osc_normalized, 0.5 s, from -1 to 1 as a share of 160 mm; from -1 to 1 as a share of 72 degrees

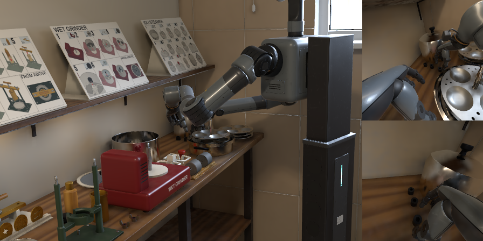R 658 -8 845, 7 36 -93, 91 -41 -9, 28, tips 17 16 124, 26 77 125, 6 44 75, -13 40 67. L 561 174 930, -16 -30 -94, -93 37 3, 42, tips 17 -3 123, 27 -89 125, 6 -35 77, -13 -40 67. Base. Camera -1095 1672 1473, 72 -65 -22, -68 -74 -4

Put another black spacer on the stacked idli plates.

[0.013, -0.004, -0.174, 0.000, 0.000, 0.000, 0.67, 0.000, 0.034, 0.000, -0.003, -0.036, 0.000, 0.000, 0.000, 0.000, 0.000, 0.000, 0.000, 0.000, 0.000, 0.000, 0.000, 0.000, 0.000, 0.13, 0.000, 0.000, 0.000, 0.000, 0.000, 0.000, 0.000, 0.000, 0.000, 0.000, 0.000, 0.000, 0.000, 0.000, 0.000]
